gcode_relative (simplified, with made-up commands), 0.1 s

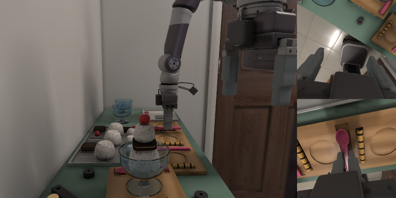R 448 -206 42, 0 0 -100, -34 -94 0, 12. L 495 186 221, 0 0 -100, 0 -100 0, 94. Base. Camera 797 450 272, -38 -91 -18, -92 38 1

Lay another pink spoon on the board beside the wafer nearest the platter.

T1 G91 G1 X0.4 Y-0.6 Z-5.7 A0.0 B0.0 C0.0 S9.8
